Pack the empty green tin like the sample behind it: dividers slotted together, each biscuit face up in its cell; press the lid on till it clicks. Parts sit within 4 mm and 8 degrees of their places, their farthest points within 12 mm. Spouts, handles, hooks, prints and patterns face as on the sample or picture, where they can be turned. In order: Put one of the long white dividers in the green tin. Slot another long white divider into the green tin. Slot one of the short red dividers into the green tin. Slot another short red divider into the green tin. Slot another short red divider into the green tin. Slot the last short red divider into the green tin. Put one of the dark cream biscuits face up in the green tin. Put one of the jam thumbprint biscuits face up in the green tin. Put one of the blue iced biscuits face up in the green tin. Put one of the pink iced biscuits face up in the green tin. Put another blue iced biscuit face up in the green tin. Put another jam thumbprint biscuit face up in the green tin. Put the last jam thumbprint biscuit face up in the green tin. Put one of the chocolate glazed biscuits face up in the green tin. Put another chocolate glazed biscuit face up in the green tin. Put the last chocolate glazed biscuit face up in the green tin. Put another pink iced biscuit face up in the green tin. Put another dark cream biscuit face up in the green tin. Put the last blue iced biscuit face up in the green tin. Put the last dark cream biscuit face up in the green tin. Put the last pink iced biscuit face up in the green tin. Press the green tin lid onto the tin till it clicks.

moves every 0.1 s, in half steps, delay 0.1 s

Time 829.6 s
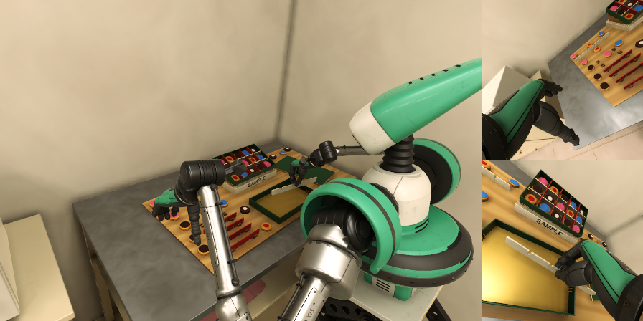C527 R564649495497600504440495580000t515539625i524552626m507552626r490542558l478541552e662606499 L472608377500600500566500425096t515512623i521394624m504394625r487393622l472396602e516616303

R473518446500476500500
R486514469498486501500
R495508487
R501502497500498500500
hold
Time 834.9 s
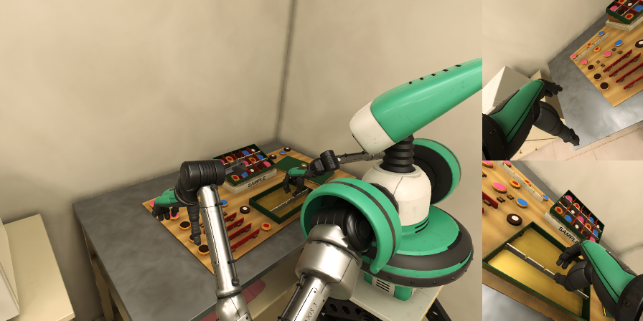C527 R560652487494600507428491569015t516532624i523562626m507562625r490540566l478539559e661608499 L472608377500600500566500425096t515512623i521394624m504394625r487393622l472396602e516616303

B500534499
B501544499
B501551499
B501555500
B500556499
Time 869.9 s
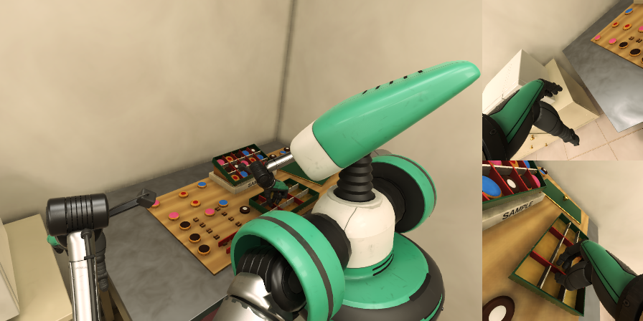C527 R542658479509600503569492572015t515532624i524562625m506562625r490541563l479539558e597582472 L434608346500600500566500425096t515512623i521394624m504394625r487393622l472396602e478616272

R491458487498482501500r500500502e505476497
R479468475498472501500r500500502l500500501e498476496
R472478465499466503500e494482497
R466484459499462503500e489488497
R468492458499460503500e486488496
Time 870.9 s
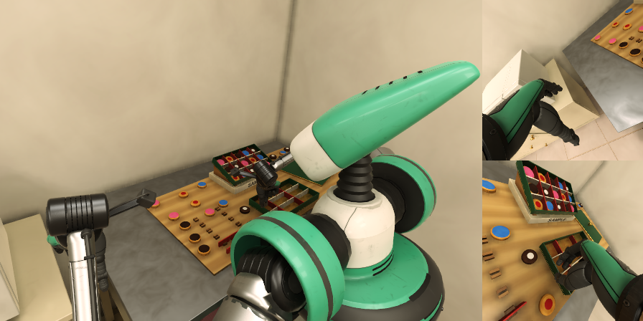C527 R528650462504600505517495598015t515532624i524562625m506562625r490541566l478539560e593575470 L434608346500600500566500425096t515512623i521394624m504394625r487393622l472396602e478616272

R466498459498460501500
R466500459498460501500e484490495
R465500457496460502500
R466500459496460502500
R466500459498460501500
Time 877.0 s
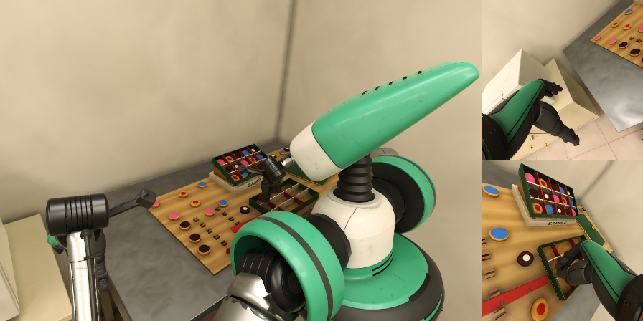C527 R533648468501600505520495598000t515543624i524551625m506552625r490542558l478541553e602575471 L434608346500600500566500425096t515512623i521394624m504394625r487393622l472396602e478616272

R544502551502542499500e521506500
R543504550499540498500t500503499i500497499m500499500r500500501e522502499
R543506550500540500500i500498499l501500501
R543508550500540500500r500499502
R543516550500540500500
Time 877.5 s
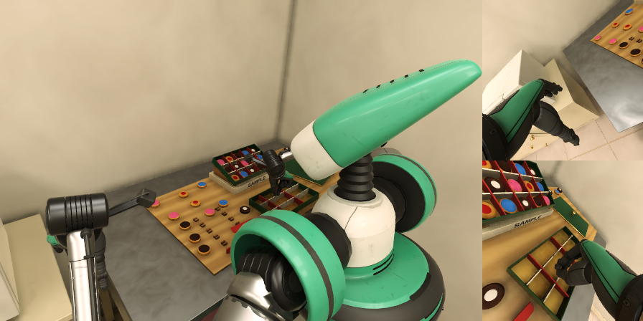C527 R545649481503600504557495582000t515542624i524551625m507552625r490542559l479541554e610578471 L434608346500600500566500424096t515512623i521394624m504394625r487393622l472396602e479616271

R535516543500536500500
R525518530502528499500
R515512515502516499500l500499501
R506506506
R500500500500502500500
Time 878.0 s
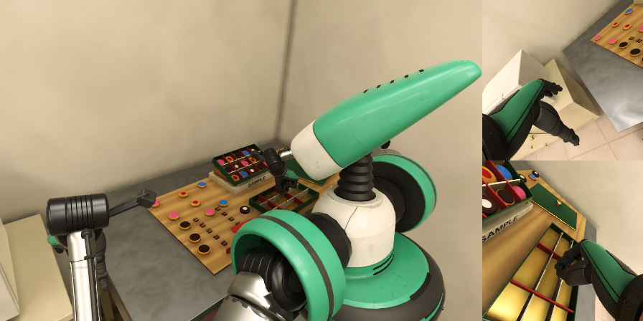C527 R551653488504600504572495569000t515542624i524551625m507552625r490541560l478540555e611581471 L434608346500600500566500425096t515512623i521394624m504394625r487393622l472396602e479616271

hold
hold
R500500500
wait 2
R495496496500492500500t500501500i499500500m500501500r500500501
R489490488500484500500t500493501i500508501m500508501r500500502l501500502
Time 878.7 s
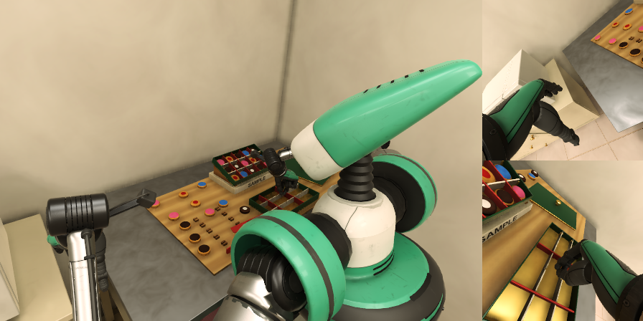C527 R551653488504600504571495570000t515542624i524551625m507552625r490541560l478540555e611581471 L434608346500600500566500425096t515512623i521394624m504394625r487393622l472396602e479616271

R481488478500474500500t500483501i501515501m500511500r500499505l500500503e495486498
R473490471500468500500t500481500i501519501m500516500r500499505
R468492467500464500500i500513500m500513500r500499503l500500502
R468492467500462500500i499507499r500500501
R470496466500460500500
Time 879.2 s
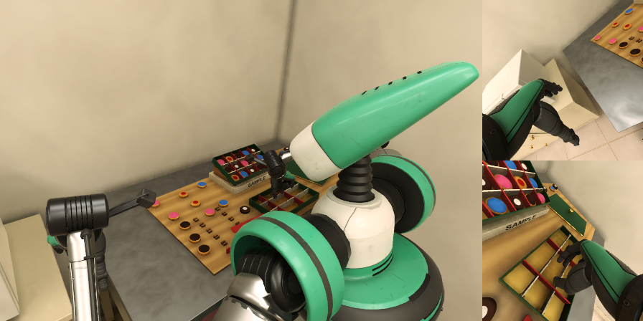C527 R544650481503600505550495587033t515523624i524571626m507571625r490540566l478540559e610578471 L434608346500600500566500425096t515512623i521394624m504394625r487393622l472396602e478616272

R470498466500460500500l501500501
R468498467500462500500
R468500467500462500500e490488499
R467500465500462500500
R467500465500462500500
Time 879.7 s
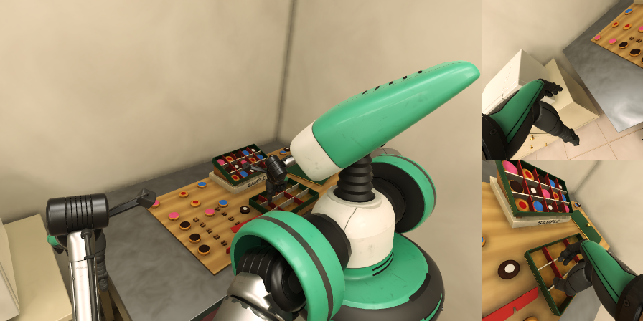C527 R536650473501600506518494598035t515522624i524572625m507572625r490540566l479540559e607576471 L434608346500600500566500425096t515512623i521394624m504394625r487393622l472396602e478616272

R468502467498462501500
R468502467498462501500
R468504467500462500500
R468504467500460500500
R468504467500460500500e493494499
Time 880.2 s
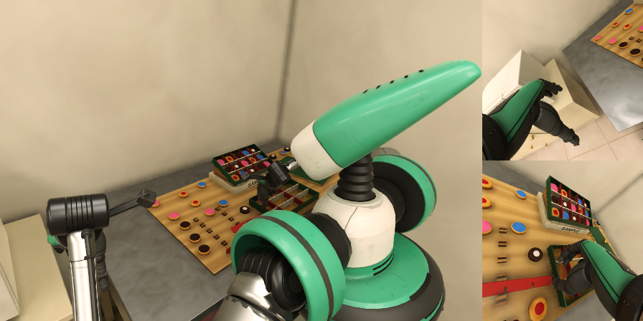C527 R528651464500600505484495599035t515522624i524572625m507572625r490540566l479540559e605576471 L434608346500600500566500425096t515512623i521394624m504394625r487393622l472396602e479616272

R470504466500462500500
R470506466500462500500
R469508469498462501500
R469512469498462501500
R473514471500464500500
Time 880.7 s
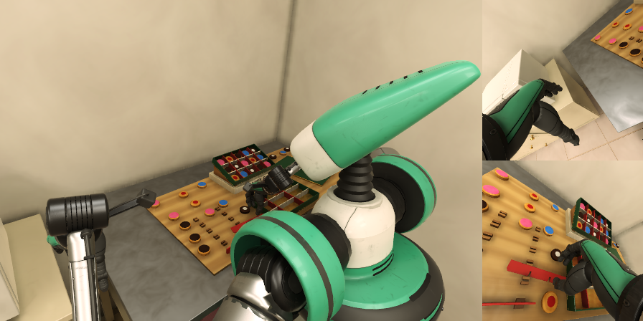C527 R520653456498600504453495588035t515522624i524572625m507572625r490540566l479540559e603576471 L434608346500600500566500425096t515512623i521394624m504394625r487393622l472396602e478616272

R481516478500472500500e490500499
R489514488500482500500
R494506494499490503500
hold
hold
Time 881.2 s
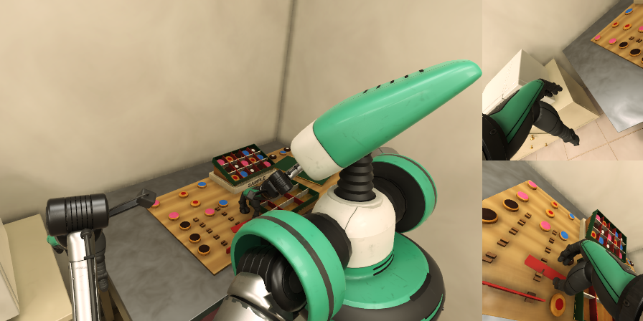C527 R517656453497600504440495580035t515522624i524572625m507572625r490540566l479540559e602577471 L434608346500600500566500424096t515512623i521394624m504394625r487393622l472396602e479616272

hold
hold
R500510500498500496500
R498522501495500496500
R498528501495500496500
R500528500
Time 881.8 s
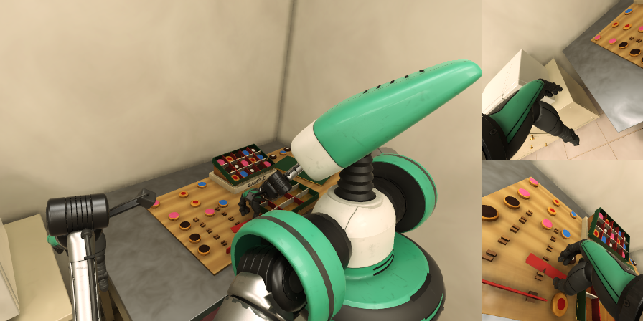C527 R517659453499600502440498580035t515522624i524572625m507572625r490540566l479540559e601578471 L434608346500600500566500425096t515512623i521394624m504394625r487393622l472396602e479616271

R500526500
R500522500
R500514500
R500510500
R500506500
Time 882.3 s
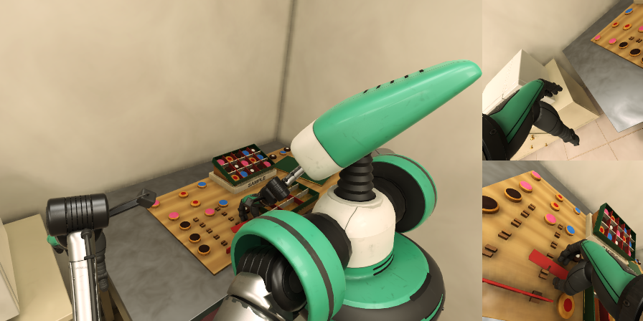C527 R517664453500600501440499580035t515522624i524572625m507572625r490540566l479540559e600581472 L434608346500600500566500425096t515512623i521394624m504394625r487393622l472396602e479616272

R500506500
hold
hold
hold
R502502499t501504501i500495500m500495500
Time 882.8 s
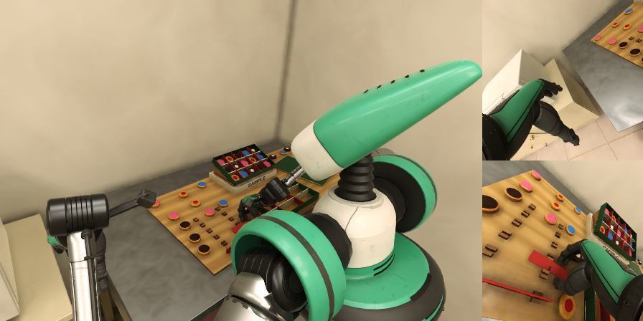C527 R517664453500600501440499580035t514522624i524572625m507572625r490540566l479540559e600581472 L434608346500600500566500425096t515512623i521394624m504394625r487393622l472396602e479616271

R502500499500500500500t501504500
Rt501505500i500495500m500495500
Rt501506500i500495500m500494500
Ri500495500m500495500
Rt500506500i500495500m500494500
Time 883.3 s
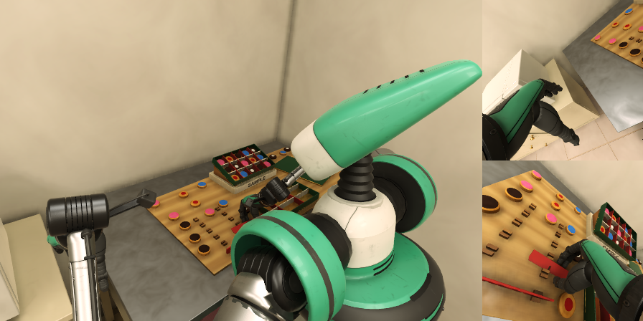C527 R517664452500600501439499580024t515525625i524564626m507563626r490540566l479540559e600581472 L434608346500600500566500425096t515512623i521394624m504394625r487393622l472396602e479616271

R499502503t500508500i500494500m500494500
Rt500508499i500494500m500494500
Rt501510499i500494500m500494500
Rt501510499i500494500m500494500
Ri500494500m500494500
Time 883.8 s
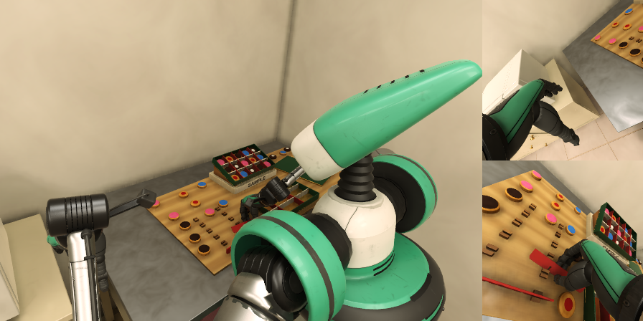C527 R517664453500600501439499580008t515531625i524555626m507554626r490540566l479540559e600581472 L434608346500600500566500425096t515512623i521394624m504394625r487393622l472396602e479616271

Rt500508499
Rt500509499i500497499
Rt500509499
Rt500506498i500498499m500498499
Rt501510497i499496499m499496498r500500499l500500499
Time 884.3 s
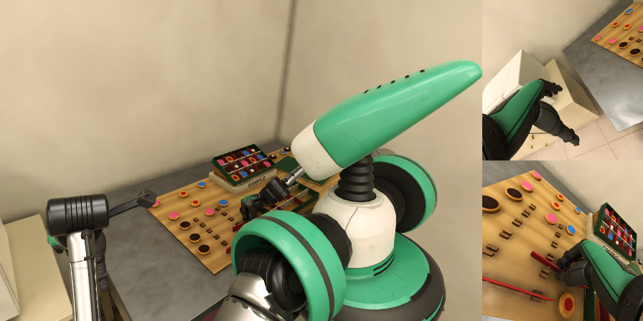C527 R517664453500600501439499580001t515535626i524551625m507551626r490540566l479540559e600581472 L434608346500600500566500425096t515512623i521394624m504394625r487393622l472396602e479616271

Rt501511496i498495498m499495497r500500497l500500497
Rt500506499i499498499m500498499r500500499l500500499
Rt500500501i500501500m501501500r500500501l500500501
Rt500499500i501502500m500502500
Rt500498500i501503500m500503500
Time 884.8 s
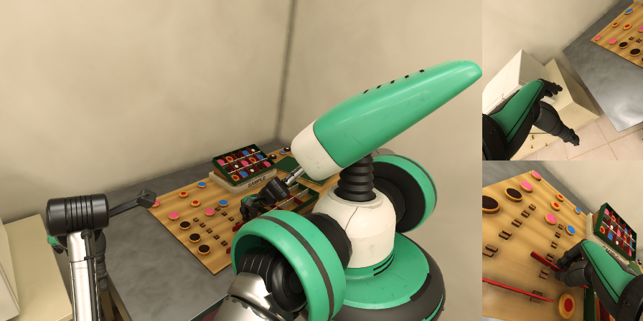C527 R517664453499600501440499580002t515535626i524551625m507551626r490540565l478540559e600581472 L434608346500600500566500425096t515512623i521394624m504394625r487393622l472396602e479616272

Rt500497500i500503500m500503500
Rt500496500i500504500m500503500
Rt500492499i500508500m500509500
hold
Rt500493499i500505500
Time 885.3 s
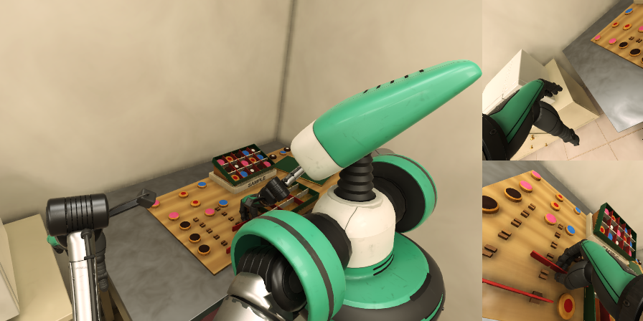C527 R517664453500600501440499580014t515531624i524559625m507560625r490540566l478540559e600581472 L434608346500600500566500425096t515512623i521394624m504394625r487393622l472396602e479616272

hold
Rt500498500
hold
R501498497500502500500t500500501
R503492496501504502500t500501500i499500500m499499499
R503488494505506504500t501506499i499498500m499497499r500501498l501500499e496490500
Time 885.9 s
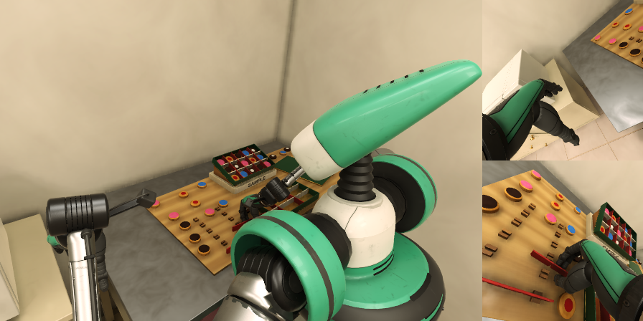C527 R517664453500600501440499580019t515528624i524561625m507562625r490540566l478540559e600581472 L434608346500600500566500425096t515512623i521394624m504394625r487393622l472396602e479616272

R503486494505506504500t501507499i499497500r500500497l501500497
R502490495504504503500t500501500i500501500m500501500r500500501l500499501
R502494499t500499500i500501500m500501500r500500502
Rt499499501i501502500m500502501l500500502
hold
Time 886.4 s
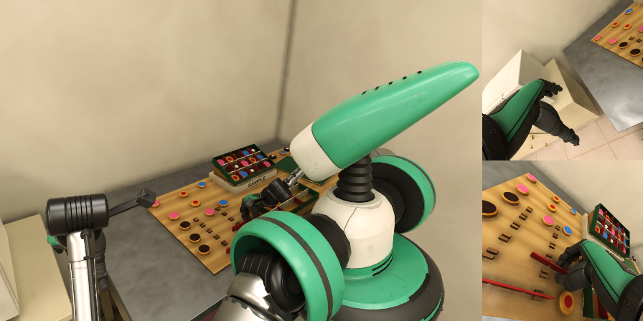C527 R517662452497600504443495582014t515532624i523561625m506561625r490540566l478539559e599580472 L434608346500600500566500425096t515512623i521394624m504394625r487393622l472396602e478616272

Rt500503500i500496500m500496500
Rt500505500m500495500
Ri500495500m500495500
Rt500504500i500495500m500495500
Rt500504500i500495500m500495500
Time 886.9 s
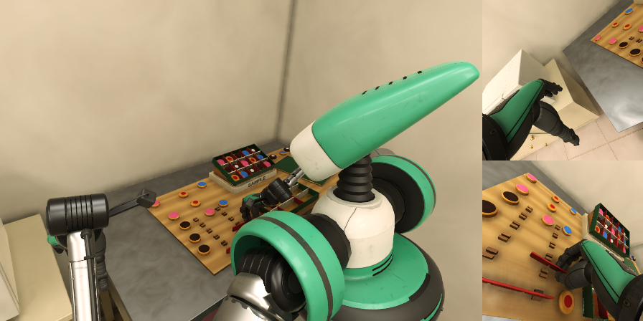C527 R517662452497600504443495582005t515536624i524556625m506556625r490540566l479539559e599580472 L434608346500600500566500425096t515512623i521394624m504394625r487393622l472396602e478616272

Rt500504500i500495500m500495500
Rt500501500i500499500m500499500
Rt500505498i499498499m500498498r500500498l500500499
Rt501507498r500500497l500500497
Rt501508498i499496499m500496498r500500497
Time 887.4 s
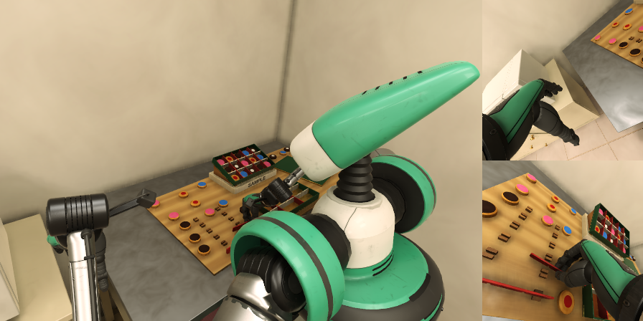C527 R517662452497600504443495582000t515538624i524553626m506553625r490540565l479539559e599580472 L434608346500600500566500425096t515512623i521394624m504394625r487393622l472396602e478616272

Rr500500497l501501497
Rr500500497
Rr500500497l501501498
Rl500500498
hold
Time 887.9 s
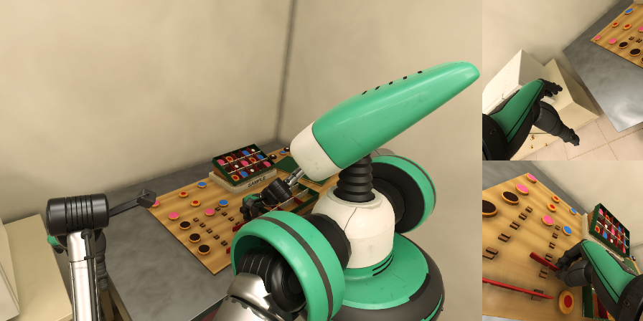C527 R517662452497600504443495582000t515539625i524553626m506553625r490540560l479540554e599580472 L434608346500600500566500425096t515512623i521394624m504394625r487393622l472396602e478616272

Rr500501498l500500498
hold
R500496500
R500480500
R500462500500502500500
R503452501500508500500
R505450504500516500500
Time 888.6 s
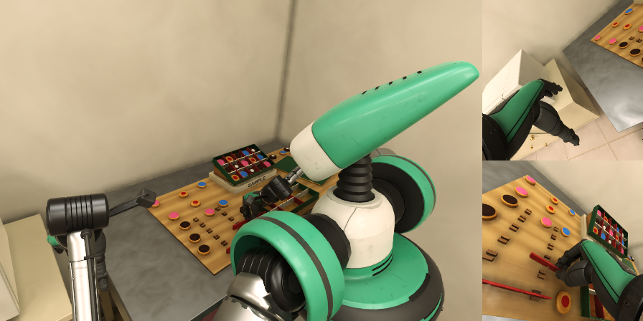C527 R517657452497600504444495583000t515539625i524553626m506553625r490541558l479540552e601578471 L434608346500600500566500425096t515512623i521394624m504394625r487393622l472396602e478616272

R510452510500526500500e500476496
R519458519500536500500e500480496
R527466529502540499500e505482497
R533474536502542499500
R535484540500542500500
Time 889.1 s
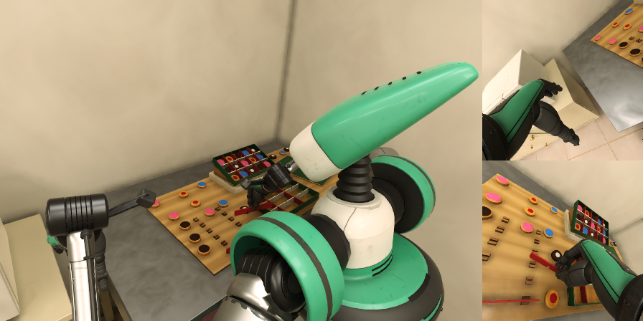C527 R521647455498600505465495593000t515539625i524553626m506553625r490541558l479540552e601574471 L434608346500600500566500425096t515512623i521394624m504394625r487393622l472396602e478616272

R538492541499542498500
R536496542499540498500
R536498542500540500500
R536500542500542500500e514504501
R538502541500542500500e511498499
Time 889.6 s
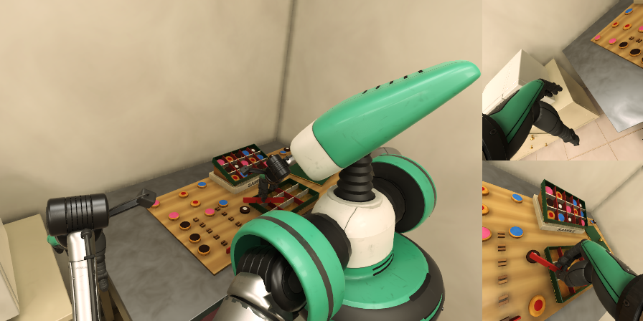C527 R531645467500600505503495600000t515539625i524553626m506553625r490541558l479540552e606575471 L434608346500600500566500425096t515512623i521394624m504394625r487393622l472396602e478616272

R538504541502540499500e512504500
R536506542502540499500e510510501
R538512541499542498500e510510501
R536510542500542500500
R535510540500540500500
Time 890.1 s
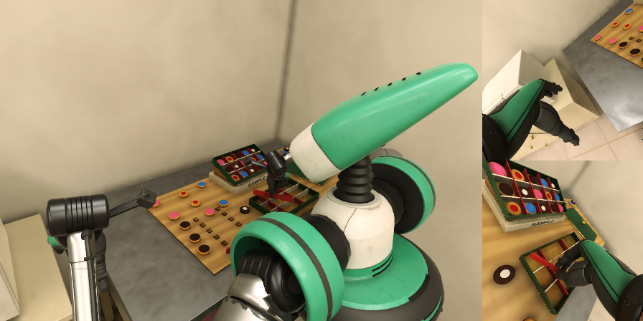C527 R541647477502600504539495592000t515539625i524553626m506553625r490541558l479540552e610576471 L434608346500600500566500425096t515512623i521394624m504394625r487393622l472396602e478616272

R537516539500540500500
R534518538500540500500
R533520536500538500500
R524520528499532498500
R516514516502522499500
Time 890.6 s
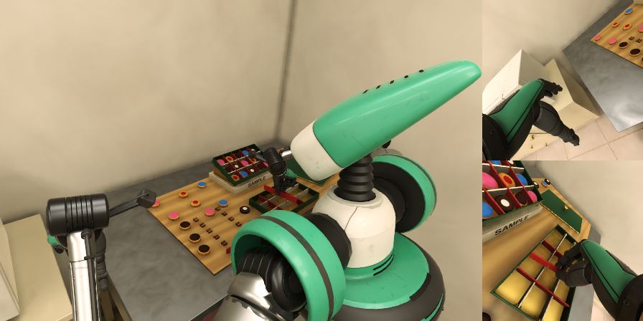C527 R550651487503600503567496574000t515539625i524553626m506553625r490541558l479540552e612580471 L434608346500600500566500425096t515512623i521394624m504394625r487393622l472396602e479616272

R506508506502510499500
hold
R500500500
R500500500500500500500
hold
hold
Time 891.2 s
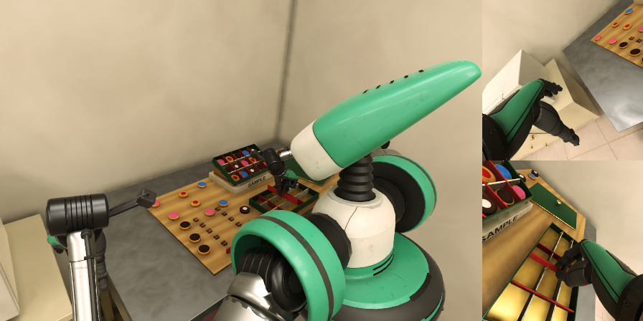C527 R551653488504600504572495569000t515539625i524553626m506553625r490541558l479540552e611581471 L434608346500600500566500425096t515512623i521394624m504394625r487393622l472396602e479616272

hold
R502506499499502503500
R504512498499502507500
R504518498
R502520499
R500522500
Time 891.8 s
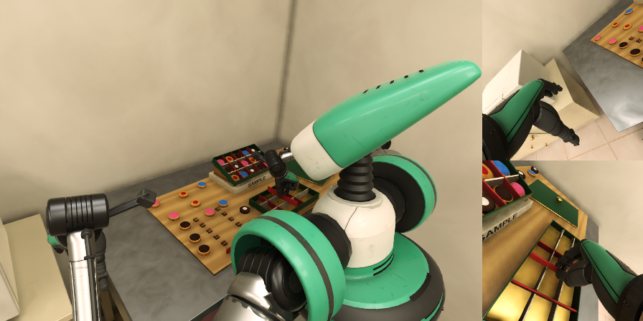C527 R551656488501600503573497568000t515539625i524553626m506553625r490541558l479540552e612582472 L434608346500600500566500425096t515512623i521394624m504394625r487393622l472396602e479616272

R500522500e489502501
R502524499
R502522499
R500514500
R500506500
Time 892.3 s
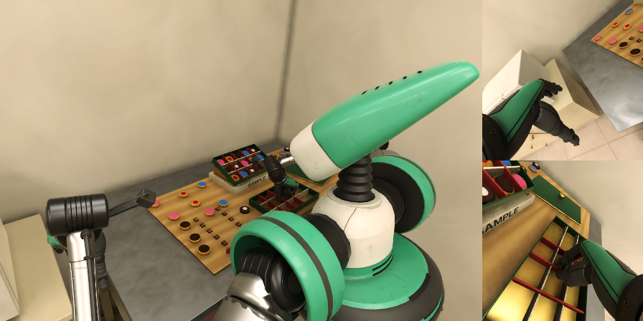C527 R551661488501600503573497568000t515539625i524553626m506553625r490541558l479540552e611583472 L434608346500600500566500425096t515512623i521394624m504394625r487393622l472396602e478616272

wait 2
Rm500497499r500501500
Rt500503499i500498499m500499500
Rt500499500i500501500m499500500r500499500
Rm500501500r500499500
Rt500498500i500502500m500502500
Rt500498500i500502500m500503500
Rt500497500i500504500m500504500
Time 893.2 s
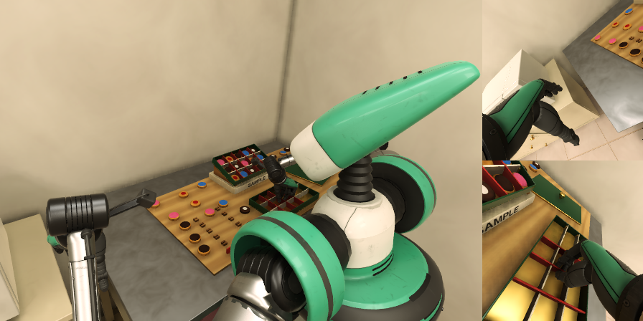C527 R551661488501600503573497568003t515537625i524554626m506555626r490541558l479540552e611583472 L434608346500600500566500425096t515512623i521394624m504394625r487393622l472396602e478616272

Rt500495500i500507500m500506500r500500502l500499502
Rt500496500l501498503
Rr499501504l500499505
Rr500500504
Rl500500503
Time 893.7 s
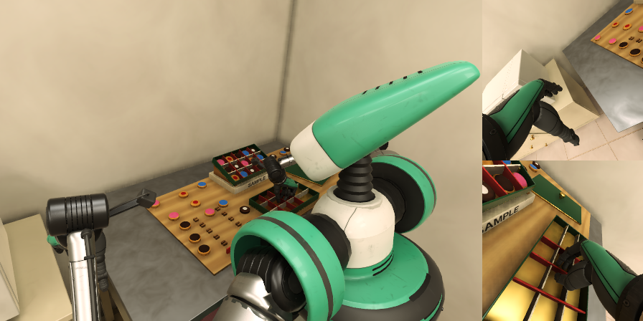C527 R551661488501600503573497568015t515532625i524562626m506561626r490541562l479539556e611583472 L434608346500600500566500425096t515512623i521394624m504394625r487393622l472396602e478616272

Rr500500502
R500488500r500500502l501500502
R502468499
R497454495500494500500
R492452486500486500500r500499501
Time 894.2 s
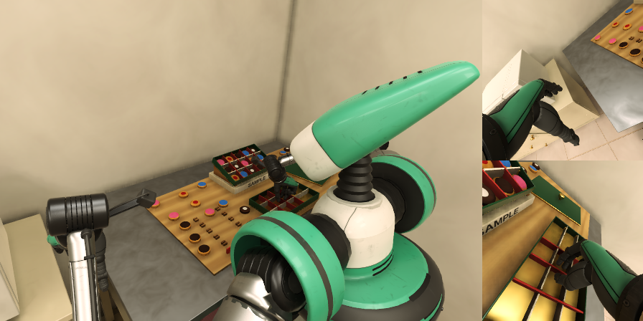C527 R551658488501600503573497568015t515532625i524562626m506561626r490541565l479539560e612582471 L434608346500600500566500425096t515512623i521394624m504394625r487393622l472396602e478616272

R482460471500474500500
R473470458500466500500
R465480448500460500500e486484499
R463486445499460498500e479482500
R464490442499458498500e479486500
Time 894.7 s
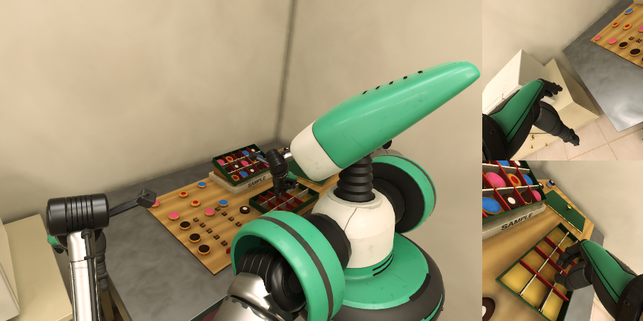C527 R545649479500600503553497585015t515532625i524562626m506561626r490540566l479539560e611578471 L434608346500600500566500425096t515512623i521394624m504394625r487393622l472396602e478616272

R464494442498458501500e481488499
R462496443498458501500
R462496443498460501500
R464498442499460498500
R463498445500458500500
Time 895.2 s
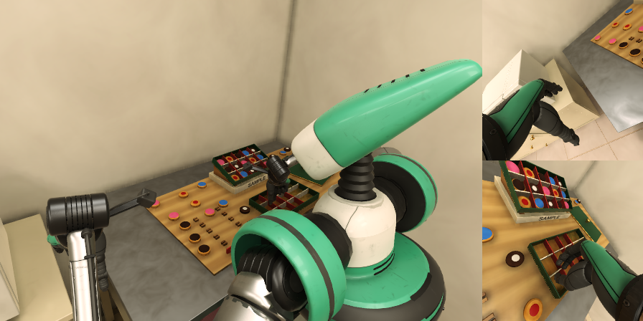C527 R536648464499600502520498598015t515532625i524562626m506561626r490540566l479539560e604576471 L434608346500600500566500424096t515512623i521394624m504394625r487393622l472396602e479616271

R463500445498458501500
R464500442498460501500e469490497
R464500442497460499500
R462502443499458498500
R463502445500458500500
